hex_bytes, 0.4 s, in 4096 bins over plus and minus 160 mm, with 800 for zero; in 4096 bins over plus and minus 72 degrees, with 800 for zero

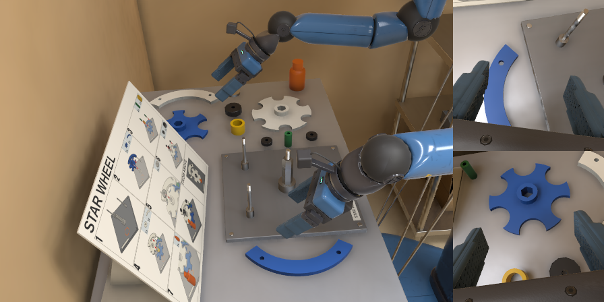R -59 631 1019, -75 65 -8, -11 0 99, 94. L 82 644 569, -61 76 22, 34 0 94, 82. Base. Camera 1611, -4 65 76, 100 7 0

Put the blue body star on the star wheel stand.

800800800800800800000800800800800800800205B1E8797FE
